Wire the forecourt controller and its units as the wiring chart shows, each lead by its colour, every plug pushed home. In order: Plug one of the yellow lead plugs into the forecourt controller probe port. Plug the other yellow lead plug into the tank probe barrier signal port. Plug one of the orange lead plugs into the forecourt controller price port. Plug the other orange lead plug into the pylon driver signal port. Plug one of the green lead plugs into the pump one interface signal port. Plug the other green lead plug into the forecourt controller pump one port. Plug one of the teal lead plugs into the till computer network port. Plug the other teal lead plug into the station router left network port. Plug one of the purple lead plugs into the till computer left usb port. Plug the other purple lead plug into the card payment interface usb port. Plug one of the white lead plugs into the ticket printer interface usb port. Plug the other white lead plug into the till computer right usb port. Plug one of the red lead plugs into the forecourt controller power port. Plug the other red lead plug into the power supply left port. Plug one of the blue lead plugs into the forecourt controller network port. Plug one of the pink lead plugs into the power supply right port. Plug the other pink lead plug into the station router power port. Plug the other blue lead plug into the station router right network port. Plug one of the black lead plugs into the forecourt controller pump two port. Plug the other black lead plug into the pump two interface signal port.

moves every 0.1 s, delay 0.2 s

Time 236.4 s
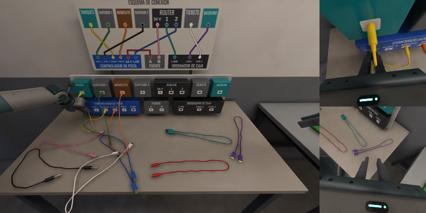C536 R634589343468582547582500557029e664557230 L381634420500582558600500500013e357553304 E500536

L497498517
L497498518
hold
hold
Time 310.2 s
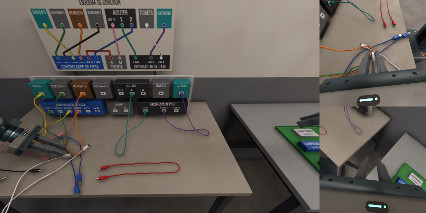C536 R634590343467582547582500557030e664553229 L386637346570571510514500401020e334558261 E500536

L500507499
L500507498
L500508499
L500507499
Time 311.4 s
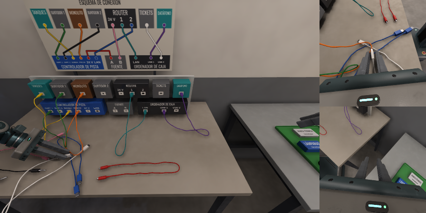C536 R634590343467582547582500557030e664553229 L386645346570571510514500401020e334561263 E500536

hold
hold
L500500499500500500479
hold
hold
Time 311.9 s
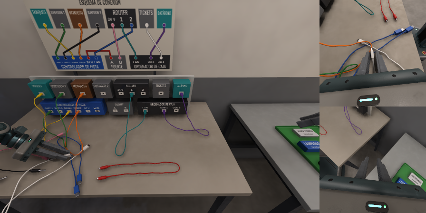C536 R634590343467582547582500557030e664553229 L386645346570571510514500401020e334561263 E500536

hold
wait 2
L499488500
L499474502499499500500
L504455509495495500500
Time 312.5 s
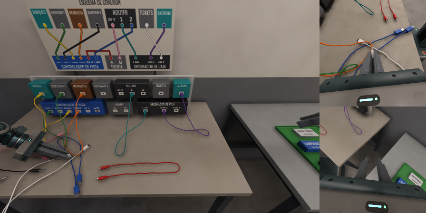C536 R634590343467582547582500557030e664553229 L386645346570571510514500401009e334561263 E500536

L511444516490491499500
L524440523485487498500
L534442529481484497500e509480526
L544448533479482495500e513478535
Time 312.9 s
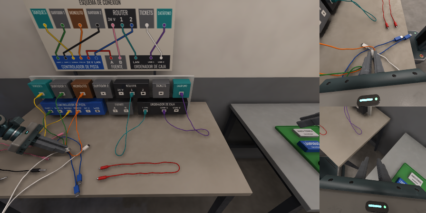C536 R634590343467582547582500557030e664553229 L388631350569571510520493402009e335557264 E500536

L549454535478480494500e516478540
L554460535477479492500e518481540
L556464534476478490500e518488537
L559469532476477487500e518495536
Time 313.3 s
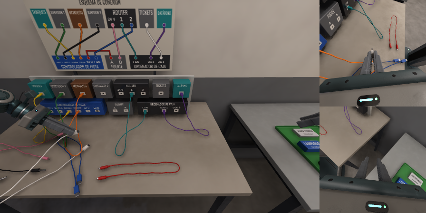C536 R634590343467582547582500557030e664553229 L402614361571570507539469413009e339550276 E500536

L560473532477476485500e516503531
L562477531478476483500e514512527
L563480530479476481500e512521523
L564482529480476479500e510531520
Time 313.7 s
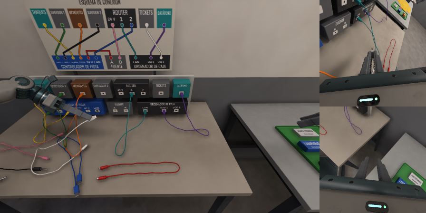C536 R634590343467582547582500557030e664553229 L422604372578562508553441439009e345549287 E500536

Re501504501 L565484529482476478500e512536517
L566486528484477476500e511540516
L567489528486477475500e514546517
L568491527489478475500e517552517
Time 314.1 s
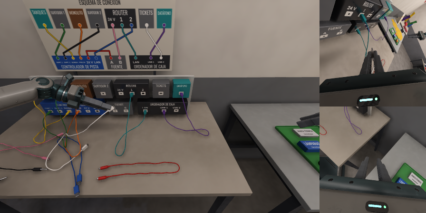C536 R634590343467582547582500557030e664554229 L444598382587546518549419469009e350560294 E500536

L569493527491478475500e522556518
L570497526493479476500e528553522
L571500526495480476500e536552526
L572504527497482478500e543547530
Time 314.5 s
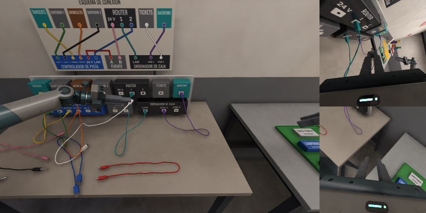C536 R634590343467582547582500557030e664554229 L464595390590528533533406490009e354571299 E500536

L570509529499484480500e551546532
L559513532500488485500
L545516534500491490500
L526514532
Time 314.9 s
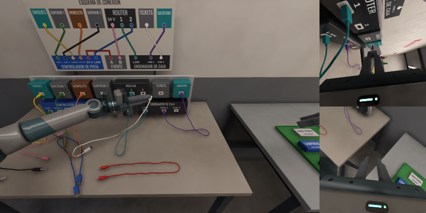C536 R634590343467582547582500557030e664554229 L489596399586507550509400500009e368587309 E500536

L513510526
L503506516
hold
L499501502
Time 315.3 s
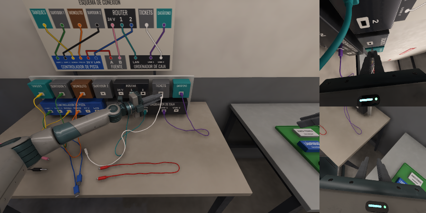C536 R634590343467582547582500557030e664554229 L501600411583500556500400501009e383599316 E500536

hold
hold
hold
hold
L498500499
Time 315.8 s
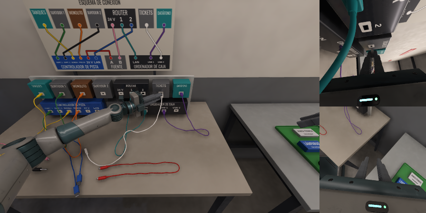C536 R634590343467582547582500557030e664554229 L501601412583500556500400501009e384600316 E500536

L497500499
L496500499
L496500500
L498500502
L499500504
L500500506
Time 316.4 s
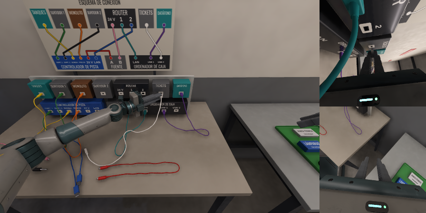C536 R634590343467582547582500557030e664554229 L500601413583500556500400501009e383600315 E500536

L499500506
L499500505
hold
hold
